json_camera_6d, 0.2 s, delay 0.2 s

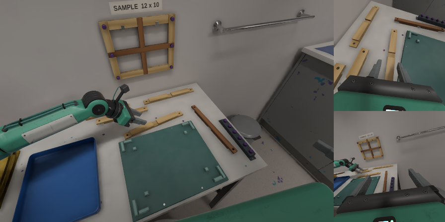R 426 66 389, -49 -56 66, 87 -33 37, 110. L -114 31 664, 61 26 75, 48 63 -61, 46. Base. Camera 573, 0 -69 -72
{"right": {"position": [0.426, 0.066, 0.389], "rotation": [-0.010, -0.759, -0.651, 0.871, -0.327, 0.367], "gripper": 0.110}, "left": {"position": [-0.114, 0.031, 0.664], "rotation": [0.635, -0.728, -0.257, 0.478, 0.632, -0.610], "gripper": 0.046}, "base": [0.000, 0.000, 0.000]}

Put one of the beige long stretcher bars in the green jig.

{"right": {"position": [0.426, 0.066, 0.389], "rotation": [-0.010, -0.759, -0.651, 0.871, -0.327, 0.367], "gripper": 0.110}, "left": {"position": [-0.086, 0.039, 0.678], "rotation": [0.626, -0.734, -0.263, 0.485, 0.631, -0.606], "gripper": 0.046}, "base": [0.000, 0.000, 0.000]}
